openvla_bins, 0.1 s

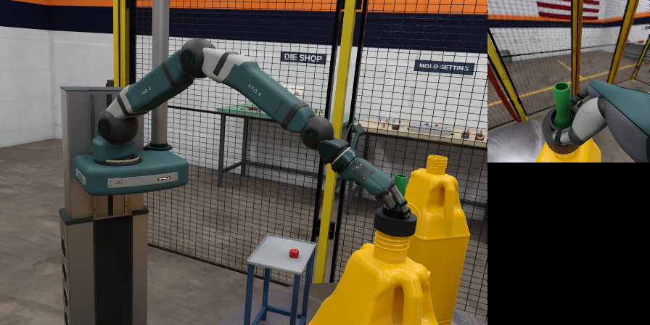R 332 99 979, 58 71 41, 33 26 -91, 34, tips 15 13 124, 15 81 125, 7 44 63. Base. Camera 1458, 6 -97 -24

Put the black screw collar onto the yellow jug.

128 130 129 128 128 128 51 128 128 128 128 128 128 128 128 128 128 128 128
